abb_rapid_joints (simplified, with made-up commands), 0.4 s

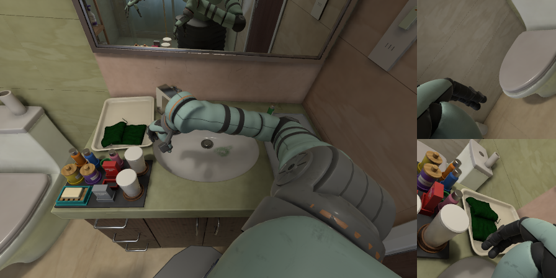R joints 27 57 -22 132 72 -103 79, 431 -239 158, 1 -1 -100, 99 12 1, 54, tips 13 6 105, 18 73 106, 4 72 105. L joints 120 77 -147 136 -164 69 -67, 399 327 138, 0 0 -100, -87 -50 0, 81, tips 13 10 103, 18 -89 104, 3 -90 105. Torso joints 275. Base. Head -46 45. Camera 96 -59 600, 42 -51 -75, -72 -69 7
T_ROB_R: MoveAbsJ [26.8,57.4,-21.9,131.9,71.6,-103.1,78.9], v10, fine, tool0;
T_ROB_R: g_MoveTo 54.1;
T_ROB_R: Set_thumb [12.9,5.7,104.8];
T_ROB_R: Set_index [17.9,73.1,105.5];
T_ROB_R: Set_middle [3.5,71.8,105.4];
T_ROB_L: MoveAbsJ [119.6,77.1,-146.6,135.6,-164.3,68.8,-67.2], v10, fine, tool0;
T_ROB_L: g_MoveTo 80.6;
T_ROB_L: Set_thumb [12.7,10.3,103.3];
T_ROB_L: Set_index [17.8,-89.0,104.3];
T_ROB_L: Set_middle [3.4,-89.5,105.3];
Set_torso [274.9];
Set_base [0.0,0.0,0.0];
Set_head [-46.2,44.9];

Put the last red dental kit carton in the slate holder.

T_ROB_R: MoveAbsJ [8.5,67.4,-4.8,129.4,72.8,-88.2,65.6], v300, fine, tool0;
T_ROB_R: g_MoveTo 48.8;
T_ROB_R: Set_thumb [12.9,9.2,104.7];
T_ROB_R: Set_index [17.8,70.2,105.5];
T_ROB_R: Set_middle [3.5,69.7,105.4];
T_ROB_L: MoveAbsJ [119.5,77.0,-146.6,135.6,-164.2,68.8,-67.2], v10, fine, tool0;
Set_base [0.1,0.1,0.0];
